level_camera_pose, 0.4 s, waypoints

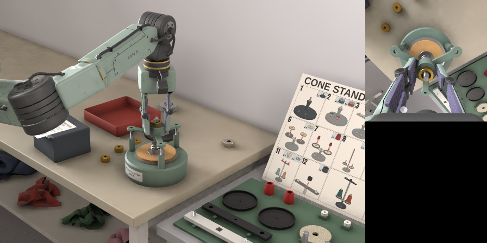R -51 635 1369, 0 100 0, 98 0 21, 38. Base. Camera 1571, 1 42 91, 100 -2 0
R487659592500600500598500521038 B500500500

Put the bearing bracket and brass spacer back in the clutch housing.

R487663592500600500598500521030
